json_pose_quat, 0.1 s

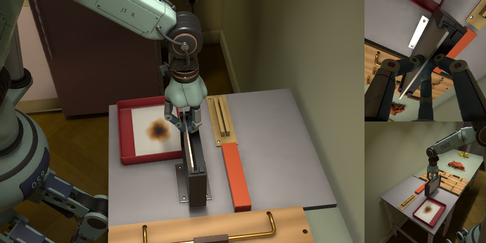R 446 93 182, 3 -8 -100, 93 37 0, 0, tips 0 -9 146, 6 5 144, -4 5 146. Camera 669 -610 970, -22 66 -72, 96 29 -3
{"arm": {"position": [0.446, 0.093, 0.182], "rotation": [0.034, 0.562, 0.826, -0.023], "gripper": 0.000, "thumb": [0.000, -0.009, 0.146], "index": [0.006, 0.005, 0.144], "middle": [-0.004, 0.005, 0.146]}}

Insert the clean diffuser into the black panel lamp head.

{"arm": {"rotation": [0.035, 0.562, 0.826, -0.023], "gripper": 0.013, "thumb": [0.000, 0.005, 0.138], "index": [-0.010, -0.005, 0.133], "middle": [0.013, -0.006, 0.133]}}
